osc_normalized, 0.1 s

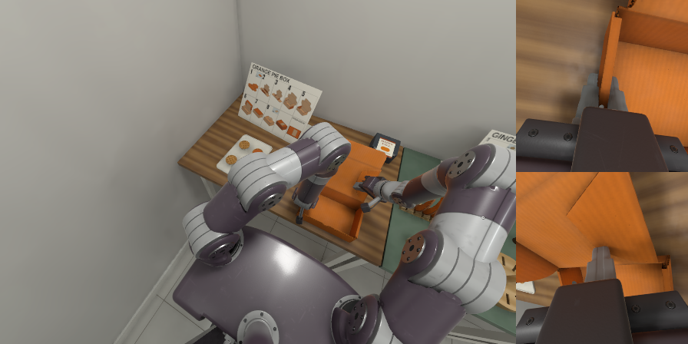R 532 -126 135, 41 42 -81, 1 -89 -45, 0. L 429 40 38, 47 1 -88, 2 -100 0, 13. Base. Camera 3 34 837, 46 27 -84, 50 -87 0

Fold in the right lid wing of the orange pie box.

[0.000, 0.000, 0.000, 0.000, 0.000, 0.000, 1.00, 0.000, 0.000, 0.000, 0.000, 0.000, 0.000, 0.82, 0.000, 0.000, 0.000]
